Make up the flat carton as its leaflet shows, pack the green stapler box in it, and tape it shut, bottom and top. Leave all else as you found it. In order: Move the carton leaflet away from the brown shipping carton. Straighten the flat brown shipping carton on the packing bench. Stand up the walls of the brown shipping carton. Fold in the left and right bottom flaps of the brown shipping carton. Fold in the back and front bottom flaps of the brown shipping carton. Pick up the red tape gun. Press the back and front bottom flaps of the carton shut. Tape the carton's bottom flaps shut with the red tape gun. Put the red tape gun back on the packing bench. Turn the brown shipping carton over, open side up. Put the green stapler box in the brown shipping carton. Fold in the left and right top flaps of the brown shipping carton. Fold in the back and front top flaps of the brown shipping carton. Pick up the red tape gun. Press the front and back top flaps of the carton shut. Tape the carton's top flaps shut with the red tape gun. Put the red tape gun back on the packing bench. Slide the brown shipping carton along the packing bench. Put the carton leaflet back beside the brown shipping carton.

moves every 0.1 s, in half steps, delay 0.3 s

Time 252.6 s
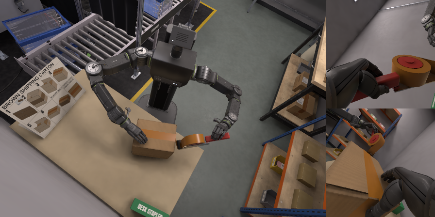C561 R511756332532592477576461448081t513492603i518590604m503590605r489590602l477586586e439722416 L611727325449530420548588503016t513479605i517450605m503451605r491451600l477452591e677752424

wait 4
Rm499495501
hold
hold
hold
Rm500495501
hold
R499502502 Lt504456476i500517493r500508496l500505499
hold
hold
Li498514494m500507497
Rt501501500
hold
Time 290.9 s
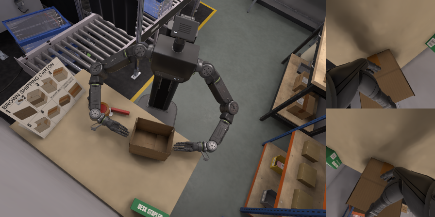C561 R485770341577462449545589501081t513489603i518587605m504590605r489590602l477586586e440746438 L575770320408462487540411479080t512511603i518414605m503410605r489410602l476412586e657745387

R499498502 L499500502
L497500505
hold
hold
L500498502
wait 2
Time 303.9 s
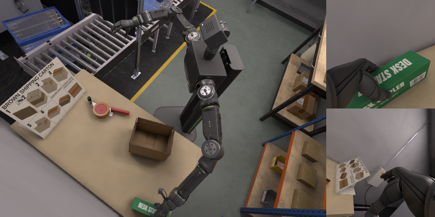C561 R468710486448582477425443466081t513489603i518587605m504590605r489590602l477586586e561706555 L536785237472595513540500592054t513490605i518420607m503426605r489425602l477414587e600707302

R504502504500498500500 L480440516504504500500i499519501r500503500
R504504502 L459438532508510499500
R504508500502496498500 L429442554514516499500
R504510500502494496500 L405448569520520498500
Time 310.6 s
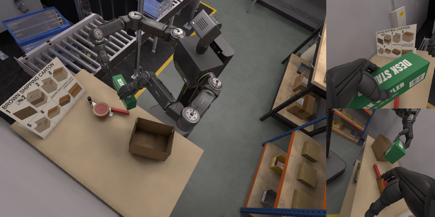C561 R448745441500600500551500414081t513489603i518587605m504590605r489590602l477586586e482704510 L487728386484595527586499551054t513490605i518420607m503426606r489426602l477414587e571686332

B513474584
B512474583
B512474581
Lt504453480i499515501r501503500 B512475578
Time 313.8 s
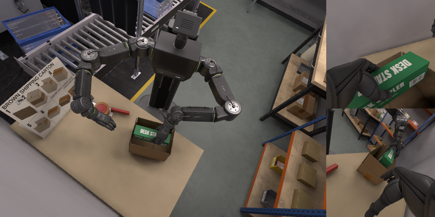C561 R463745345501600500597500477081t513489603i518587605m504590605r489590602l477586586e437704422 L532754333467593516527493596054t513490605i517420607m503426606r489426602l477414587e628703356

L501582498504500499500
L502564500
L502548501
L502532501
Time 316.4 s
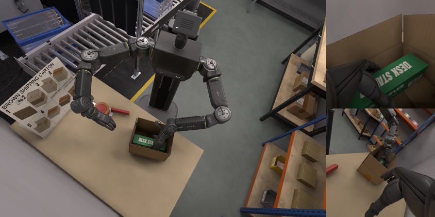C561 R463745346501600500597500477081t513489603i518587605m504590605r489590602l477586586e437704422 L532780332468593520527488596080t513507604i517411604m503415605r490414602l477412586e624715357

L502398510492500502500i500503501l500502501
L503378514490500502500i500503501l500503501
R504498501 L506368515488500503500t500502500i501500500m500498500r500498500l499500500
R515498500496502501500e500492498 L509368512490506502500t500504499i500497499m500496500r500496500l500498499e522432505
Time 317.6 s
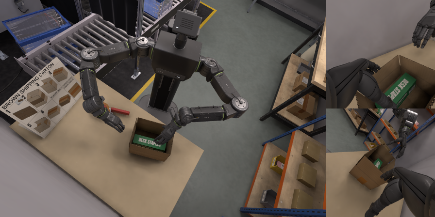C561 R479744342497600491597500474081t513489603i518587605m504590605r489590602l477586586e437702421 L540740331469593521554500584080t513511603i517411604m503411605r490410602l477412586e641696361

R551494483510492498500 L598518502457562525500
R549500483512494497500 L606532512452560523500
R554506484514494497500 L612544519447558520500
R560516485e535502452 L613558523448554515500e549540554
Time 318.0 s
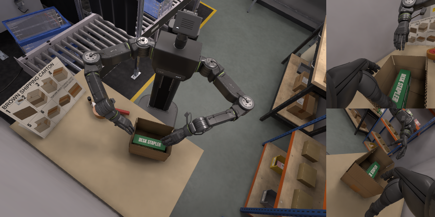C561 R490743339498600492597501476081t513489603i518587605m504590605r489590602l477586586e441701414 L554740330465592518580519556080t513511603i517411604m503411605r490410602l477412586e654703369

R564526484508498498500 L607566524452550512500e557542570
R557542488 L585574524461542508500e538536552
R547554490e526532473 L557576521472530505500e519538532
R540560494 L521572517484518502500e501532510
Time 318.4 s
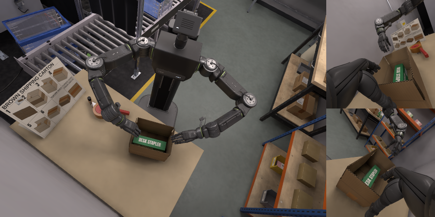C561 R500745337499600499598501479081t513489603i518587605m504590605r489590602l477586586e446702407 L571748332460591504590539522080t513511603i517411604m503411605r490410602l477412586e666710381

R536558495500502498500 L489562515e488526493
R544544493 L465548515
R551530491 L451536517
R561520489 L446530516
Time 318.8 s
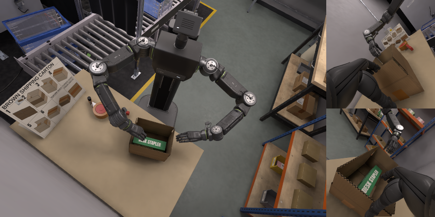C561 R507754335499600500598501479081t513489603i518587605m504590605r489590602l477586586e450706403 L577760334457590498590543505080t513511603i517411604m503411605r490410602l477412586e668715385

R563520488t500501501 L446530516
R561526489 L452540514i501499500
R555530490t500505502 L459550510
R545536491t500506502 L471556507i502501500
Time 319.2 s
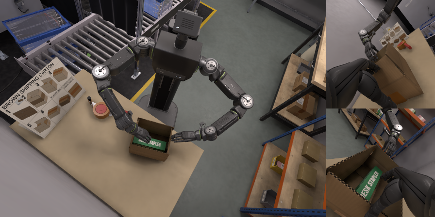C561 R516758333499600500598501478081t513486601i518587605m504590605r489590602l477586586e455709399 L570765336457590498590543504080t513511603i516411604m503411605r490410602l477412586e665719382

R539538492t500508502 L485556506i502502501
R533546494t500509503e527518483 L497548503
R530554496t500510503 L504536501
R522558497t500510503 L506518500i500501500m500505502
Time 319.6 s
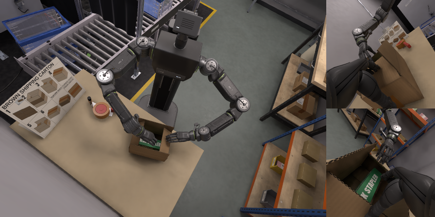C561 R524763331499600500598501478081t513485601i518587605m504590605r489590602l477586586e460711395 L564773337457590498590543504080t513511603i518412605m503407604r490410602l477412586e661723380

R516554500t500507502 L506500500m500507502
R512546499t500502500i500503499 L504472501500500494500e504472493
R507536502t500497499m499504500r500502499 L504444501502498491500i499500500m500501500
R505526503t500493498i500504499m499505500 L505412503502494483500m500499500
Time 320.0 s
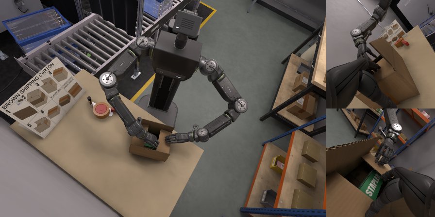C561 R527771330500600500598500478081t512493603i518587605m504587605r490588603l477586586e463714393 L565777338457590498590543504080t513511603i518411604m503410605r490410602l477412586e661725380

Rt500492497r500503499 L505390505502490477500
Ri500505498m499506499 L502378514503488470500m500499500
Rm499507499r500504499 L495380528502486468500
R500504502t501497499i500505498 L483404556503486470500
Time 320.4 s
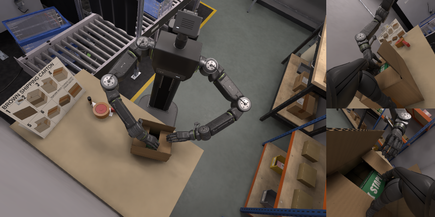C561 R528775330500600500598500478081t512490602i518587605m503586606r489588603l477586586e464717393 L566765338464593498593536507080t513511603i517411604m503411606r490410602l477413586e663716379

Ri500505498m499508499r500504498 L469430582503484472500e487444483
Ri500506498 L455460608504484476500
Rm500508499 L446478621505484480500
Rm500508498 L447500623504482484500
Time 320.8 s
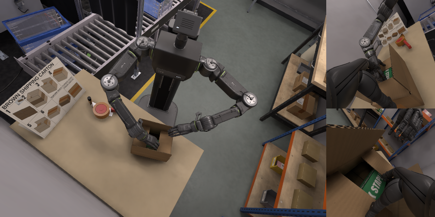C561 R528776330500600500598500478081t512488601i518588605m503587606r489589602l477586586e464717393 L564749345481598497597520514080t513511603i517411604m503411606r490410602l477413586e663705377

L451516614503480489500
L463526590502480493500
Rm500507498r500501500 L473528565501482498500
L485520537
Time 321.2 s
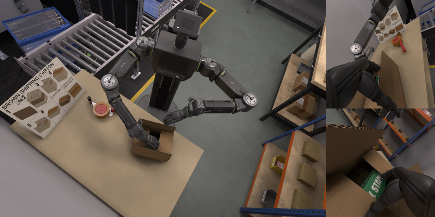C561 R528776330500600500598500478081t512487601i518590604m503589606r489591601l477586586e465717393 L556748363492600498597509524080t513511603i517411604m503411606r490410602l477413586e658702372

Rt502498499r500500501
hold
L500502502
Rr500499500
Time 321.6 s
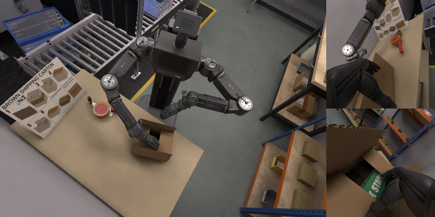C561 R528776330499600500598500478081t512487601i518590604m503590605r489592601l477586586e465717393 L553752371493600498595507531080t513511603i517411604m503411606r490410602l477413586e653706368

Ri500502499
Rr500499500
hold
L500502502
Ri500501500
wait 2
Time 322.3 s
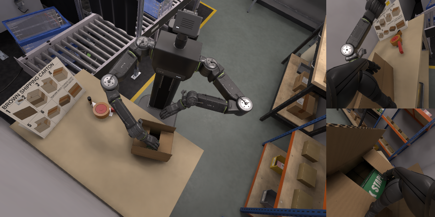C561 R528776330500600500598500478081t513487601i518590604m503590605r490590602l477586586e465717393 L553752371493600498595507531080t513511603i517411604m503411606r490410602l477413586e653706368

hold
Rt501499500i500501499
Ri500501499
Ri500500499
hold
Ri500502500
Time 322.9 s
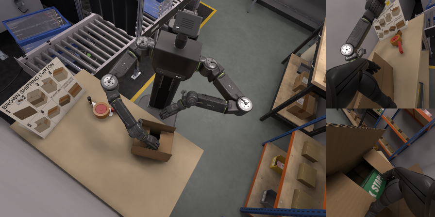C561 R528776330500600500598500478081t513486601i518589604m503590605r490590602l477586586e465717393 L553752371493600498595507531080t513511603i517411604m503411606r490410602l477413586e653706368

hold
hold
hold
hold
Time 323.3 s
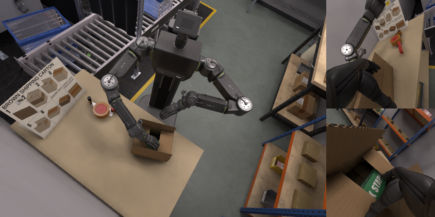C561 R528776330500600500598500478081t513486601i518588604m503590605r490590602l477586586e465717393 L553752371493600498595507531080t513511603i517411604m503411606r490410602l477413586e653706368

Rm499507499
hold
Rt500499500
hold
hold
Rm500507498
Rt501500500
hold
hold
hold
hold
Rm500507498
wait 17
Rm499507498
hold
hold
hold
hold
Rm500507498 L500510500
L500520500
L498534492498498500500
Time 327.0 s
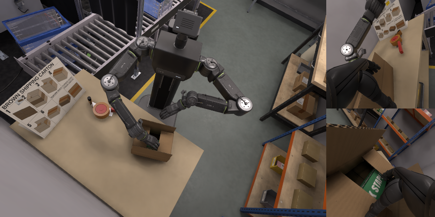C561 R528776330500600500598500478081t512486601i518589604m503590605r490590602l477586586e465717393 L553752371493600498595507531080t513511603i517411604m503411606r490410602l477413586e653706368

L496542483499494504500
L492538467496490509500
L487532456495486514500
L484530446490482519500e500530506
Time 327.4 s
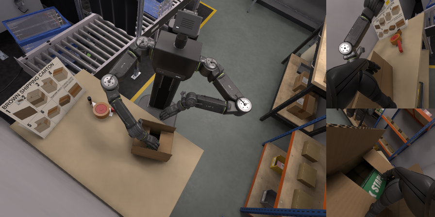C561 R528776330500600500598500478081t512486601i518589604m503590605r490590602l477586586e465717393 L552757370492600497594508532080t513511603i517411604m503411606r490410602l477413586e652709368

L481532443489480523500
L482540445487478524500l498499500
L483550449489478523500l496499500
Rm501507499 L485562458491478521500
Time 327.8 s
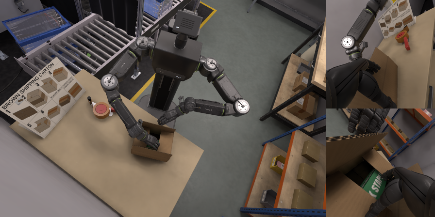C561 R528776330500600500598500478081t512486601i518589604m503590605r490590602l477586586e465717393 L550762362484598492590518540080t513511603i517411604m503411606r490410602l479413586e653714369

R500502502 L490568468492482517500r497498500l499500500
R499498502 L493568481495486512500
R497490503t502500500 L496562491r497500500l501500500
R491466504500506500500 L497548497r497501500
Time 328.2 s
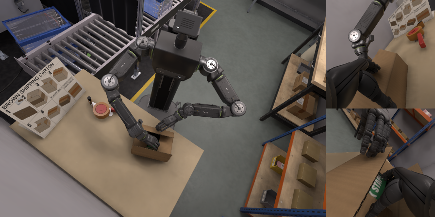C561 R528776330500600500598500478081t512486601i518589604m503590605r490590602l477586586e465717393 L547769355473595484582532547080t513511603i517411604m503411606r492409602l476412586e653724372

R485438506500510500500 L498534499r499500500
R475404508500516500500m501505499 L498522500501498498500
R467380508500522500500t500502502m500496501e458430521 Lm500504501r501500500
R462378505502530500500t499503502m500494501e460430522
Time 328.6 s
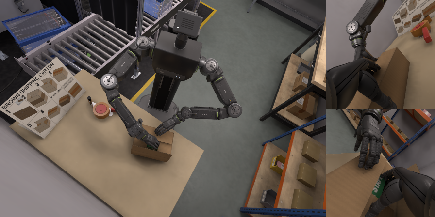C561 R528772331499600500597500476081t513486601i518589604m503596604r490590602l477586586e463715394 L546777353470594481579535550080t513511603i517411604m503408604r488410602l477412586e652730375

R461392500501538498500e463430524 Lm500506502
R460420489501550498500m500497500e469444524
R460446479500560500500e475452523 Li501502501m500507502
R460466473500570500500e484458517 Lm500508502
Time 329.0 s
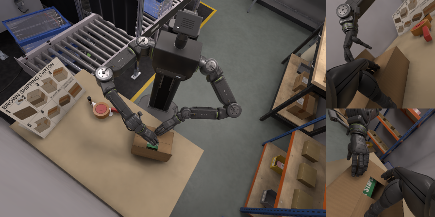C561 R522753331499600500592500462081t513489603i518589604m504591605r490590602l477586586e456704397 L546778353470593480579536550080t513511603i517410604m503407604r489410602l477412586e652731375

R459480469500574500500e489462513
R461490469500576498500e496464507 Lm500509502
R466498472500576498500e500474502 Li500503501m500509503
R482516478500572500500e509484494 Lm500510503
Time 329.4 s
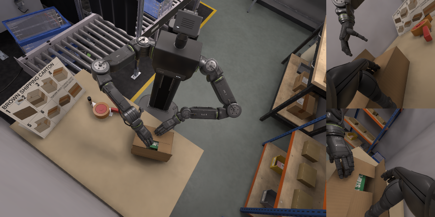C561 R516746327499600500573501432081t513489603i518589604m504590605r490590602l477586586e452697400 L546778353469593480579536550080t513511603i518410604m503407604r489410602l477412586e652731375

R499534488498566500500e514494488 Lm500510503
R516550504498554500500e520506481 Lm500510502
R524554521498542500500 Lm500511502
R526546539500528500500
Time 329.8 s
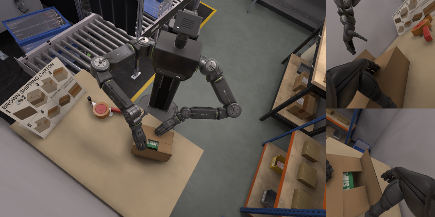C561 R512748323500600501540501408081t513489603i518589604m504590605r489590602l477586586e453693400 L546777353469593480579537550080t513511603i518411604m503408605r489410602l477412586e652731375

R524536554500518500500
R520532563 Lm500512502
R517534566i501496501
R515548560502500500500i502494503 Li501502500
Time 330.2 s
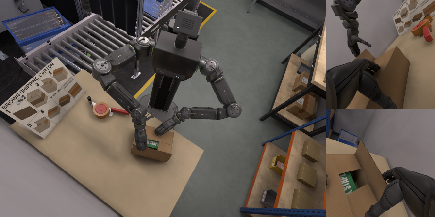C561 R516756328500600500522500402081t513489603i517592603m504590605r490590602l477586586e454695399 L546777353469593480579537550080t513511603i518411604m503408605r489410602l477412586e652731375

R513560550i502492503m500499501e491530506 Lm501513502
R510568539i502491504m500498501e497532503 Li501503500
R505570528i502490504m500497501e500534500 Li500504501
R503562518i502490503m500497501e503530497 Li500505502m500514503
